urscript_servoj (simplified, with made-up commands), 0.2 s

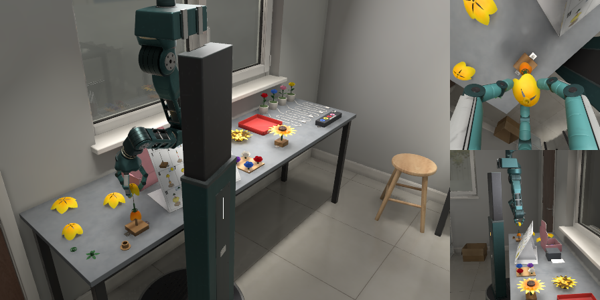R joints -88 -27 141 -43 -108 -106, 155 128 197, 0 0 -100, -100 4 0, 48, tips 0 -31 152, 28 16 151, -29 17 152. Torso joints 790. Base. Camera -724 1050 996, 41 -79 -46, -89 -46 0
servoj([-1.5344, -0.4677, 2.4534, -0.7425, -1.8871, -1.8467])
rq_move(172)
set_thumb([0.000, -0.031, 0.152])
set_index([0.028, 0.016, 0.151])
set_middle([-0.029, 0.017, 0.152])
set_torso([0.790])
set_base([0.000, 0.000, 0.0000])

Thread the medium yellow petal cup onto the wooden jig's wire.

servoj([-1.5352, -0.4826, 2.4048, -0.7299, -1.8407, -1.8017])
rq_move(198)
set_thumb([0.000, -0.027, 0.151])
set_index([0.024, 0.014, 0.150])
set_middle([-0.023, 0.011, 0.150])
